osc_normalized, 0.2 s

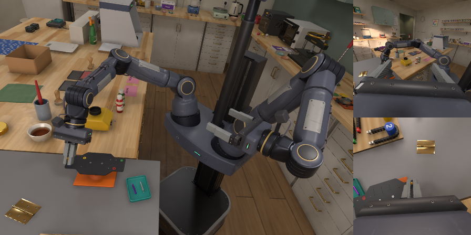R 685 -122 88, 41 29 -87, 58 -81 0, 5. L 358 215 341, 7 -100 -7, -100 -6 -3, 110. Camera 848 453 702, -62 -52 -59, -71 69 14

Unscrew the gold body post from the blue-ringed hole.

[0.001, 0.000, 0.000, 0.005, 0.007, 0.373, 1.00, 0.002, -0.002, 0.000, 0.000, 0.000, 0.000, -1.00]
